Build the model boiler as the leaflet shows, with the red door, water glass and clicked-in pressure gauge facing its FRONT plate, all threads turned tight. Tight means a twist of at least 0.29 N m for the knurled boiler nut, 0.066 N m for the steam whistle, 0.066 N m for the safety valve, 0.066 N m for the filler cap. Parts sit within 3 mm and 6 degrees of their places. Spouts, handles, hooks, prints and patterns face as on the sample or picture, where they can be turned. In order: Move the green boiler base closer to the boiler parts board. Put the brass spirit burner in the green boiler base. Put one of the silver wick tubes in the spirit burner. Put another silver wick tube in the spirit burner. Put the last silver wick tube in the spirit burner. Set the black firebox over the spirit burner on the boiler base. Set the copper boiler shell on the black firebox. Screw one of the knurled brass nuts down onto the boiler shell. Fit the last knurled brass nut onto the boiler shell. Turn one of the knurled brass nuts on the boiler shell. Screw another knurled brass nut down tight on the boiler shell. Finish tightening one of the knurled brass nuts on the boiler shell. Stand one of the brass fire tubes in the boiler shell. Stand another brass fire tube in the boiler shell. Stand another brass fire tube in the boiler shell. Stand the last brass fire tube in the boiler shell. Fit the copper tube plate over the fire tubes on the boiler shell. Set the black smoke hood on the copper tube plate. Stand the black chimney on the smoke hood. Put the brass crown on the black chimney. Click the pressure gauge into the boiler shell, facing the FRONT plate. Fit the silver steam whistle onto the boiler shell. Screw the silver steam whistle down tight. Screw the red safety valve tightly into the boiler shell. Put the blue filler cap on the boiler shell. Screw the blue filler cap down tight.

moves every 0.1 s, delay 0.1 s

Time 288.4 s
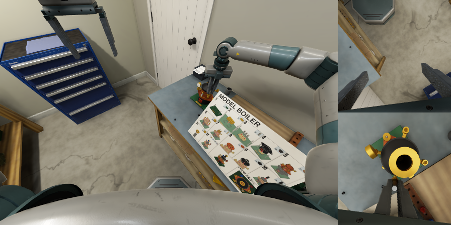C554 R565625382500600500599500483012e625548322 L431555359500600500401500484128e371500300

hold
hold
hold
hold
R500499499500508500500
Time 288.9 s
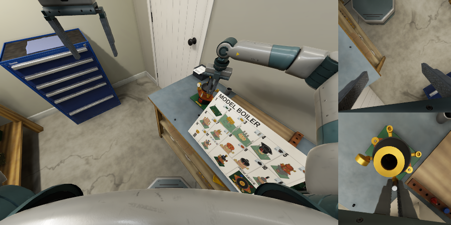C554 R565625382500600500592500461012e625548322 L431555359500600500401500484128e371500300

R500499499500515500500
R500499499500514500500
hold
hold
hold
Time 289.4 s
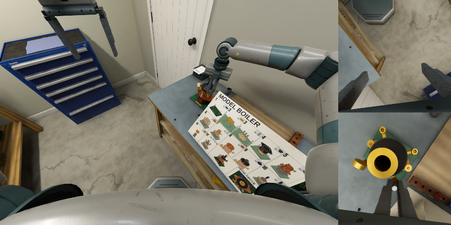C554 R565625382500600500586500449012e625548322 L431555359500600500401500484128e371500300

R500499499501501500510
R500499499501501500509
hold
R500499499500501500500
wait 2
R500488498
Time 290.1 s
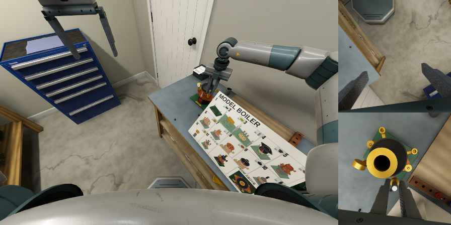C554 R565625382500600500586500448021e625548322 L431555359500600500401500484128e371500300

R501478497
R503469494
R508470489500499500500
R515479481500498500500
R522492472500497500500
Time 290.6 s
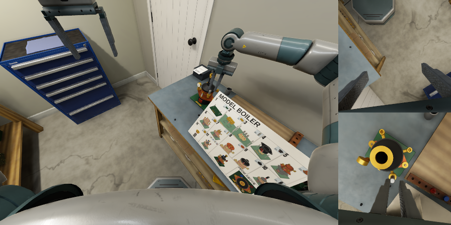C554 R567615380500600500586500449021e627544320 L431555359500600500401500484128e371500300

R530503462500495500500
R536508454499494500500
R539511450499494500500
R539512449499494500503e537504455
R538514450500494500500
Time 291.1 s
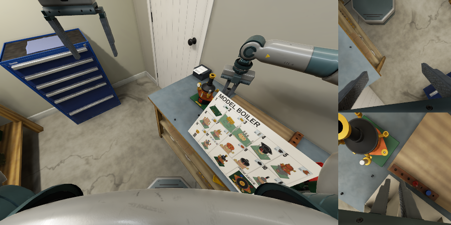C554 R582617361500600501590500456021e642545305 L431555359500600500401500484128e371500300

R536516452499495500500
R530522460499496500500
R522530470499497500500
R513542482
R506550491
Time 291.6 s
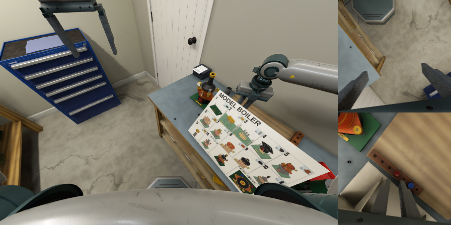C554 R595626344500600500593500462024e656547286 L431553359500600500401500484128e371500300

R502547497e496515506
R500536499
R500520499
hold
R499500499
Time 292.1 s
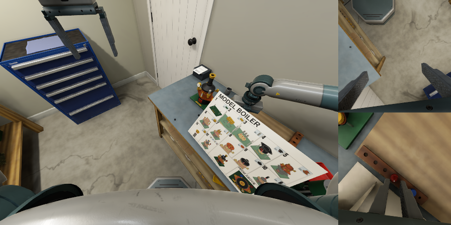C554 R597645342500600500593500463024e656555285 L431555359500600500401500484128e371500300

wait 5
R499498499
hold
hold
hold
R499505500500499500500
R499512500
